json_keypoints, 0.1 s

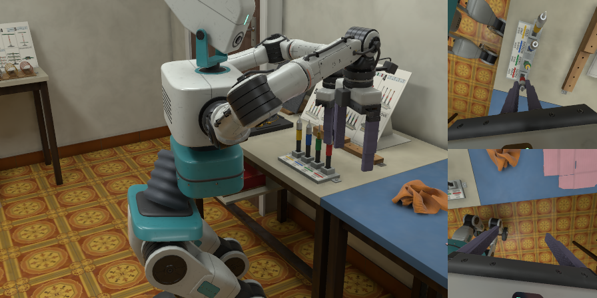R 306 -405 243, 0 0 -100, 0 -100 0, 128. L 426 -41 130, 0 0 -100, 78 62 0, 18. Base. Camera -241 -1393 718, 22 90 -39, 97 -24 -2
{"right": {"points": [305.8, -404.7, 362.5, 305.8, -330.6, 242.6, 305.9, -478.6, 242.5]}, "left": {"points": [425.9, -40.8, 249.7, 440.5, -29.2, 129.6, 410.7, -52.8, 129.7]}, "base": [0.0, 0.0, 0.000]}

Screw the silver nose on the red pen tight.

{"right": {"points": [305.8, -404.5, 362.4, 305.7, -330.5, 242.4, 305.9, -478.5, 242.4]}, "left": {"points": [425.9, -40.8, 249.7, 434.0, -35.6, 129.6, 417.1, -46.4, 129.7]}}
